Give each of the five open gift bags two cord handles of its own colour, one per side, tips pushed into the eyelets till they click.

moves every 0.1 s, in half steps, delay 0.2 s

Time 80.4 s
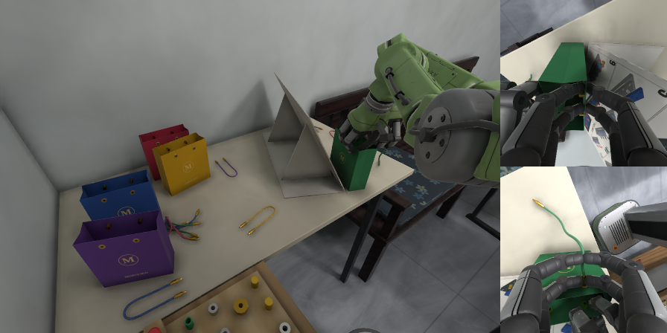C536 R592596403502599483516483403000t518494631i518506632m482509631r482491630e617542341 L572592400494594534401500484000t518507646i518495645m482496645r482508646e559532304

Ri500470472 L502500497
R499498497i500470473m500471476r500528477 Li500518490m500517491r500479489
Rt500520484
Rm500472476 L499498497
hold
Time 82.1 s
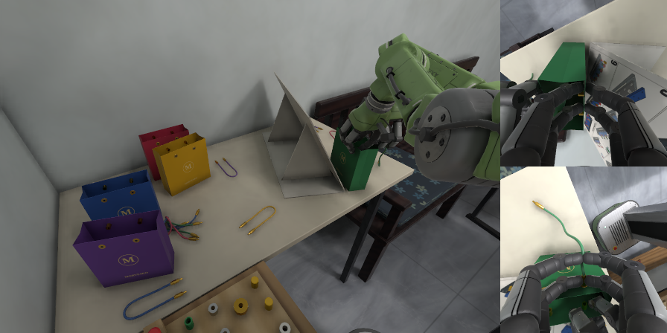C536 R593596403502599483516483403000t518491630i518506630m482509630r482491629e618542341 L573592400495594534401500485000t518508646i518493646m482493646r482509646e559532304

Rt500490501i500513501m500512501r500488501 Lt500502500i500498500m500498500r500502500
Lt500506500i500493500m500492500r500507500
Rr500500501 Lt500507500i500493500
Rt500501499 Li500494501
Lt500502501m500497501
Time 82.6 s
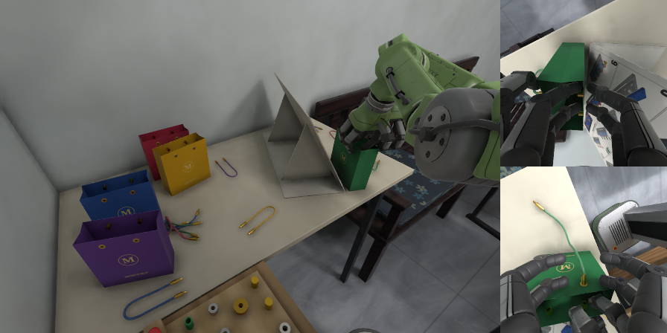C536 R593596403502599483516483403044t518469631i518530630m482530630r482470630e618542341 L573592400495594533401500485009t518513646i518488646m482488646r482513646e559532304

hold
Li500499500
hold
hold
hold
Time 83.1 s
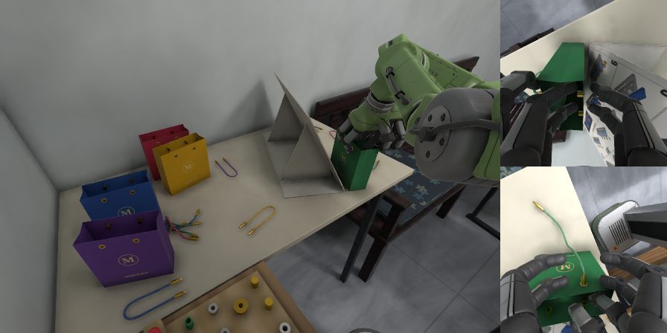C536 R593596403502599483516483403043t518470630i518530630m482530630r482471631e618542341 L573592400495594533401500485017t518516647i518484647m482483647r482516646e559532304

hold
R504488500500502500500 L499490497
R513470506500504500500 L499474497
R523470519498526499500 L497468517
R534488533491556499500 L493474545
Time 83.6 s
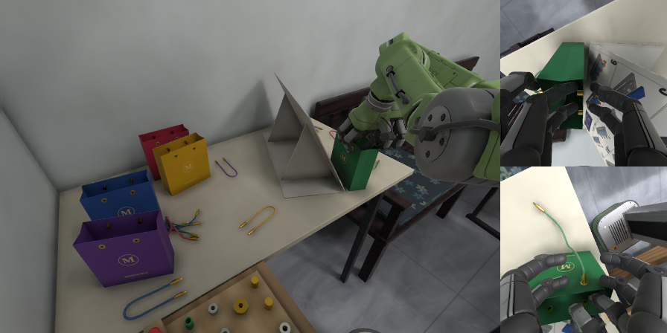C536 R594594403502598483515483403043t518470630i518530630m482530630r482471631e618542341 L573590400495594533401500485017t518516647i518483647m482483647r482516646e559532304

R536506540490578501500 L489492562500498500500
R532516539493584500500e513502532 L490512565
R527518529496584500500 L491526544
R523510519500584500500 L495528516
R519504512504586498500 L498520496
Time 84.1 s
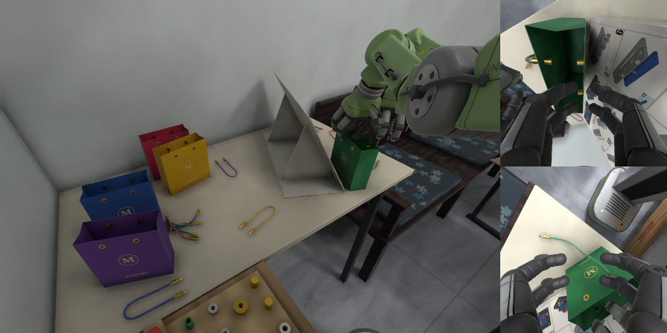C536 R602594413490597478458476412043t518470630i518530630m482530630r482471631e620540349 L571589414495594533401500484017t518516647i518483647m482483647r482516646e559524315

R516506508504586493500
R515516507505584492500
R512528510506584487500
R511542512504584486500
R510552514503584483500
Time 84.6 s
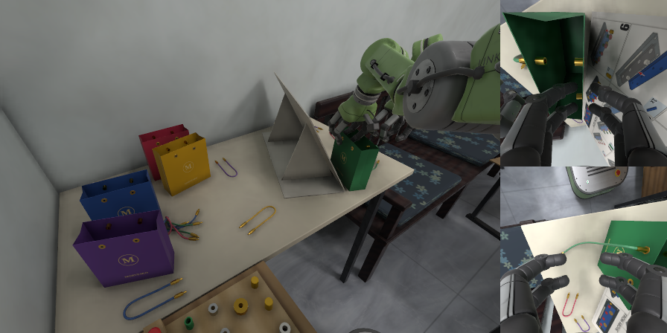C536 R606598417483598493407482467043t518470630i518530630m482530630r482471631e623546345 L571592414495594534401500484017t518516647i518483647m482483647r482516646e559524318

R511562512500582481500
R510570511497582482500
R507566507497566486500 L500498496
R505552503498540492500
R503532499500518496500
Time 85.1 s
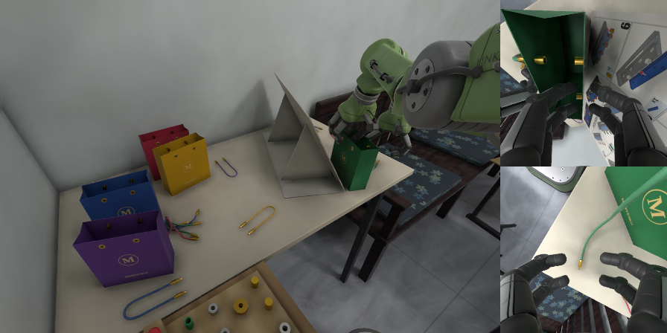C536 R610615421497600500408497540043t518470630i518530630m482530630r482471631e622548344 L571592414495594534401500484017t518516647i518483647m482483647r482516646e559523318

R501512498
R500502496
hold
hold
Rt500501500r500501499 Lt500499500i500501500m500501500
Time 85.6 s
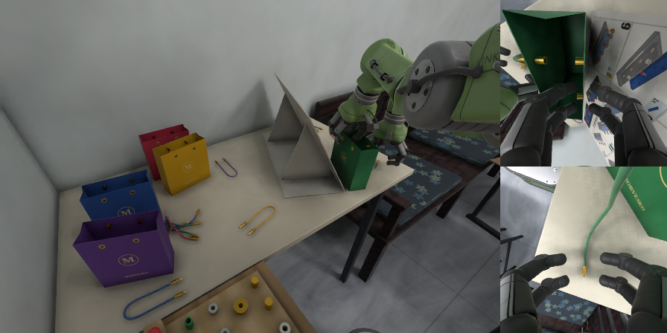C536 R610621422500600500414500551043t518470630i518530630m482530630r482471631e621548345 L571593414495594534401500484017t518516647i518483647m482483647r482516646e560524318

R501502498t500506500i500495500m500495500r500505499 Lt500494500i500505500m500506500r500496501
R500508500500498500500r500505500
R502514501i500495500m500495500r500505500 Lt500494500i500505500m500506500r500496500
R502518501500498500500t500502500i500495500m500495500r500505500 Lt500494500i500505500m500506500r500494500
R501518498500498500500i500495500m500495500r500505500 Lt500494500i500505500m500506500r500494500
R499516497500498500500t500502500i500495500m500495500r500505500 Li500506500m500506500r500495500
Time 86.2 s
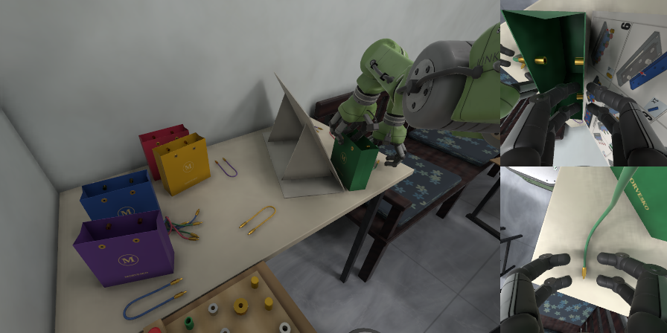C536 R610623422500600500414500550033t518476631i518525630m482526630r482475631e621548346 L571593414495594534401500484007t518510647i518488647m482489647r482513647e560523318

R499514497t500503500i500495500m500495500r500505500 Lt500499499i500506499m500501499r500494499
R499510497t500503500i500495500m500495500r500505500 Lt500493496i500509495m500509495r500492496
R501510498t500504500i500495500m500495500r500505500 Lt500487493i500516491m500517490r500484491
R501508498t500504500i500495500m500495500r500505500 Lt500482491i500522488m500524487r500479488
Rt500504500i500495500m500495500r500505500 L499498497m500523488
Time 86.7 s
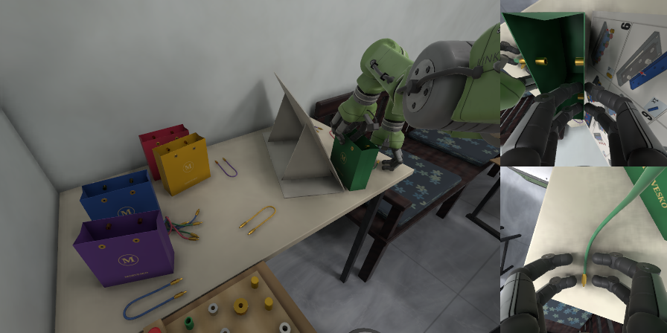C536 R611627422500600500413500549024t518479631i518519630m482519630r482482630e621548347 L571592414495594534401500484000t518507647i518492647m482492647r482508647e560524318

Rt500504500i500495500m500496500r500505500 L499500497t500484492i500522488m500522488
Rt500504500i500495500m500495500r500505500
Rt500504500i500495500m500496500r500505500
Rt500504500i500495500m500496500r500505500
Rt500504500i500495500m500501500r500499500
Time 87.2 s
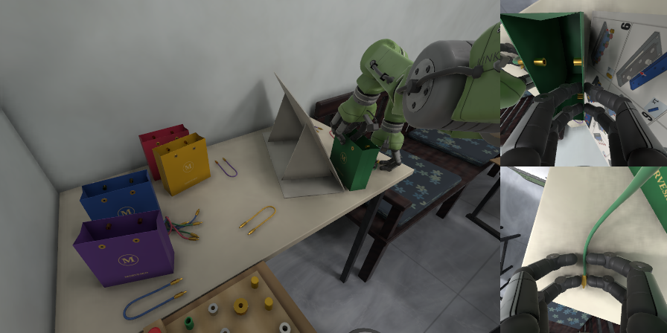C536 R611628422500600500413500549009t518485630i518511630m482512630r482490630e621548348 L571593414495594534401500484000t518505646i518493646m482494646r482506646e560523318

Rt500504500i500495500
Rt500505500i500495500
Rt500505500i500495500
Rt500500499i500499499m500499500r500501500
Rt500508495i500488492m500488494r500512494
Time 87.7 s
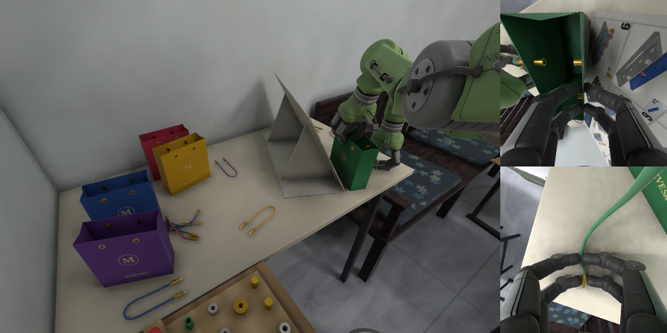C536 R611628422500600500413500549000t518490631i518506631m482512630r482490631e621548348 L571593414495594533401500484000t518505646i518493646m482494646r482506646e560523318

Rt500515489i500478483m500478486r500522485
Rt500514491i500479485m500481487r500519487
R500498496t500511492i500482487m500483489r500517489
R500486496500498500500t500512492i500481487r500518489
R499470497500492500500i500481486m500482488r500518488
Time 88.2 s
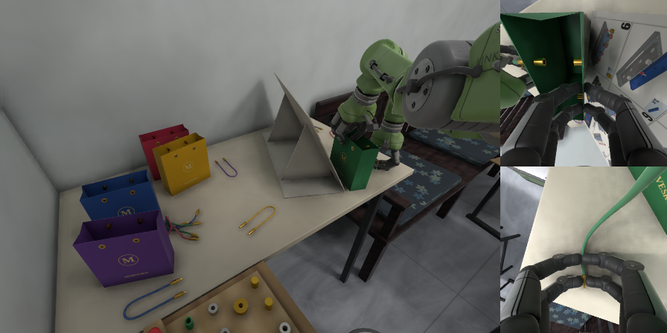C536 R611628422500600500413500549000t518492630i518505630m482510630r482492630e621548348 L571593414495594533401500484000t518505646i518493646m482494646r482506646e560523318

R495454497501470503500i500480485m500481487r500519487
R492446495501444506500t501513491i500479485m500480487r500520487
R492452495501426506500t501514490i500479484m500480486r500520486
R490460494501418506500i500478483m500479486r500521485
R489464495498416506500t500515489m500478484r500522484
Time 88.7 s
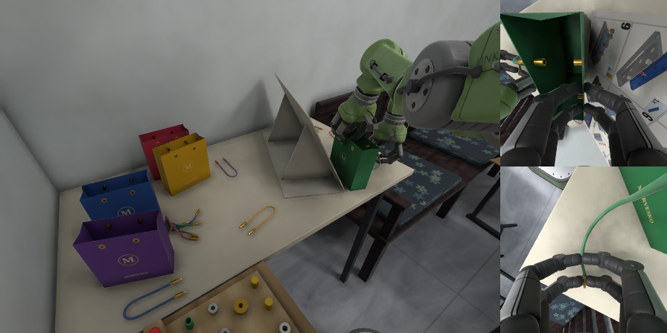C536 R610620422498600500404498529000t518492630i518504630m482510630r482492630e621548345 L571593414495594533401500484000t518505646i518493646m482494646r482506646e560523318

R489466495498414506500i500477482
R490464496498414506500i500476481m500477483r500523483
R489464495496414507500t500516488i500476480m500476483r500524482
R489464495494414506500i500475480m500476482
R489464495495414504500t500517487i500475479m500475481r500525481
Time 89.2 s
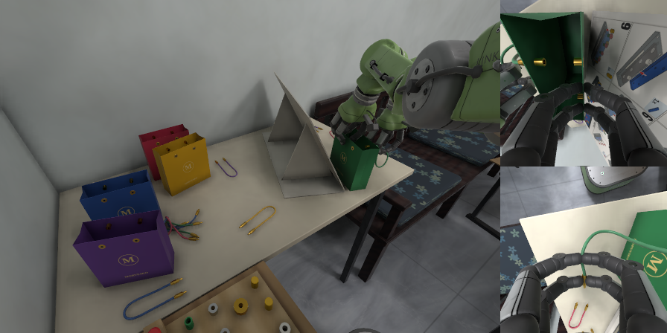C536 R607610421493600497412493454000t519492630i518504630m482510630r482492630e621547346 L571593414495594533401500484000t518505646i518493646m482494646r482506646e560523318

R489466495495414504500i500474478r500526480
R486466496493414503500t500518486m500474480r500526479
R480464494493414500500i500473477m500473479r500527479
R474466493493418500500i500473476r500527478
R468476491494442501500
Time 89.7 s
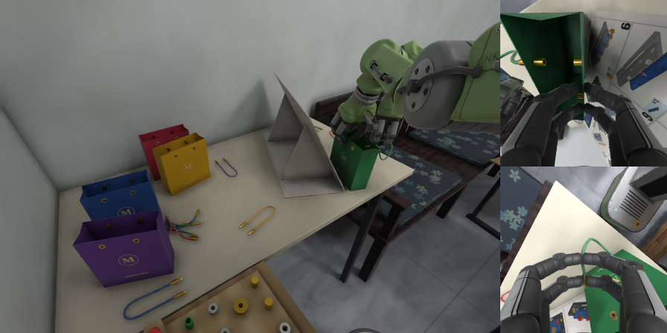C536 R604601420496599487472486405000t519492630i518504630m482510630r482492630e619543352 L571593414495594533401500484000t518505646i518493646m482494646r482506646e560523318

R468486491497468501500
R480492494500488500500
R493496496
hold
hold
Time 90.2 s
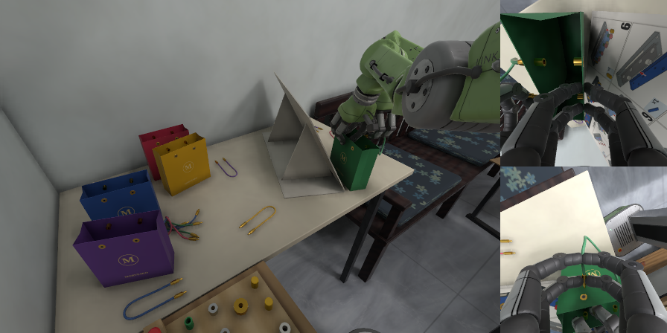C536 R597596419503598483516482403000t519493630i518504630m482510630r482492630e616539355 L571593414495594533401500484000t518505646i518493646m482494646r482506646e560523318

hold
R494498498500498500500t499521482i500469470m500469473r500531472 Li500523487m500521489
R487500499500496500500t499522481i500468469m500468472r500532471
R481500497500494500500t500522482
R479498496500494500500m500468471
R479498496
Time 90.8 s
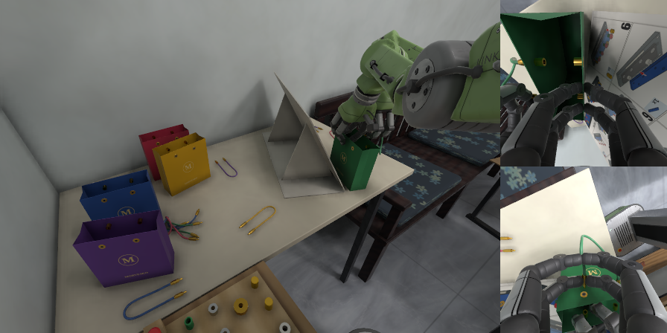C536 R595596419503598483517482403000t517493630i518504630m482510630r482492630e615539355 L571593414495594533401500484000t518505646i518493646m482494646r482506646e560523318

R480498494t501522481
R481496493t501522480i500468468
R478496491
R477498492t500523480i500467466m500467471
R481498493 L506498499
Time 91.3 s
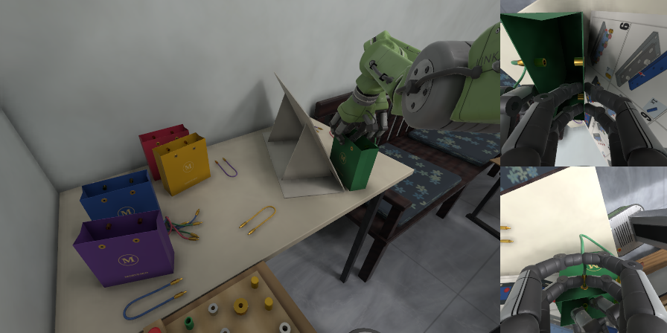C536 R591596419504598483519482403000t518493631i518504631m482510630r482492630e613539356 L570593414494594533401500484000t518505646i518493646m482495646r482507646e559524318

R484498492 Lt500483491i500521488m500517491
hold
Li500519489
R490500494
hold
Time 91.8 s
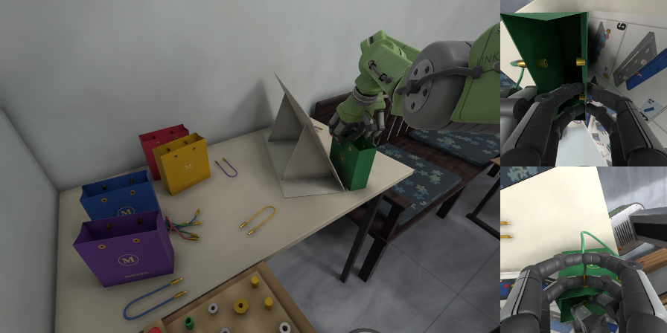C536 R588596418504598483519483403000t518493631i518504632m482510630r482492630e612538356 L569593414494594533401499483000t519507647i518495645m482497645r482509646e559524318

Rt500522480i500467467m500468472
R496500495t500521482i500468469m500469474r500531474 Lm500515492
R500502496i500469470m500470475r500530474
R504502498t500520483i500470472m500470476r500529476
R507500497m500471476
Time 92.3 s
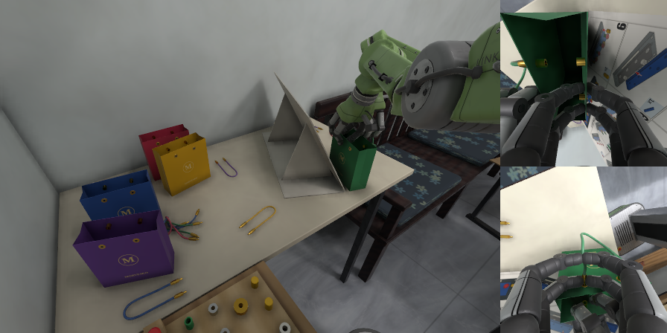C536 R588596418504598483519483403000t518493631i518504631m482510630r482492630e612538356 L569593414494594533401499483000t519507647i518495645m482497646r482509646e559524318

Rt500520484i500470473m500471477
Ri500471473r500528477
Rt500519484m500472477 Lm500518491
Rt500520483
hold
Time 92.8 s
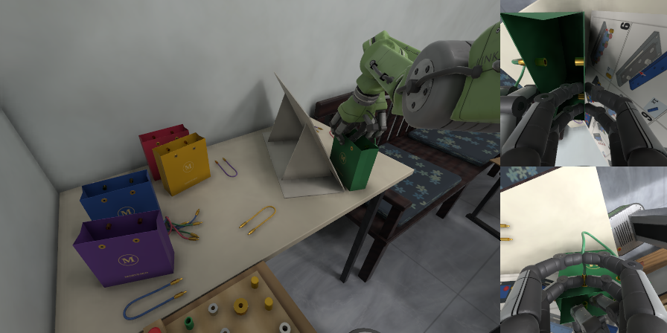C536 R590596418503598483519482404000t518492631i518505632m482509630r482492630e613539356 L570593414494594533401500484000t519506647i518494646m482495646r482508646e560523318

hold
Rm500472478
Ri500471473r500528478 Lt500486493i500517492m500515493r500483492
Rt500512489i500480482m500480485r500520485 Lt500494497i500507497m500506497r500493497
Rt500495497i500502494m500500496r500499496 Lt500501500i500499500m500499500r500501500
Rt500481499i500522498m500517500r500482500 Lt500501500m500499500r500501500
Rt500478501i500526500m500521501r500478501 Lt500501500i500498500m500498500r500501500
Rm500522502r500477502 Lt500502500i500498500m500498500r500502500
Rt500494500i500510500m500515500r500483500 Lt500505500i500495500m500494500r500505500
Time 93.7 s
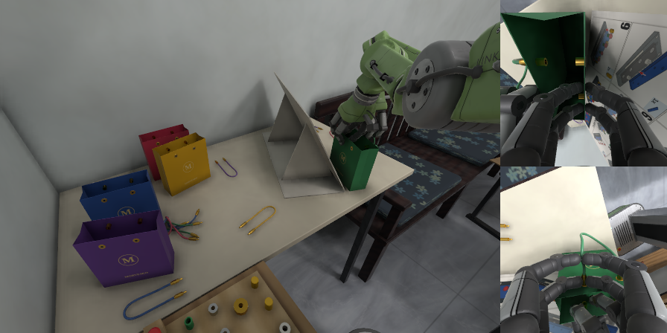C536 R590596418504598483519482404007t518486629i518509628m482512628r482488628e613539356 L571593414495594534401500484000t519508647i518492646m482494647r482510647e560523318

Ri500503500m500507500r500495500 Lt500511499i500489500m500489500r500510500
Rm500499500r500502500 Lt500513499i500487500m500486500r500512500
Rm500496500r500505500 Lt500509500r500509500
hold
hold
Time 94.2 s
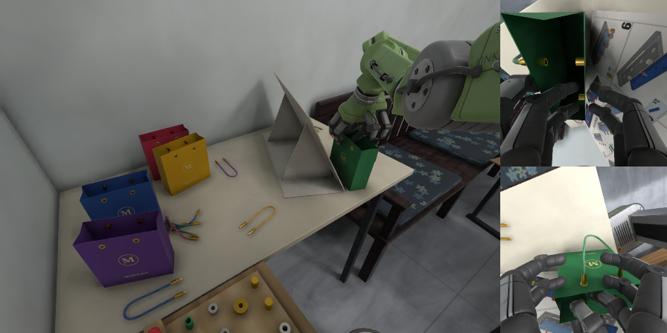C536 R590596418504598483520482404044t518470631i518530630m482534630r482467630e613539356 L571593414495594534401500484020t519519646i518483646m482484646r482518647e560523318

hold
Rm500499500
hold
hold
R501496498 L499496497
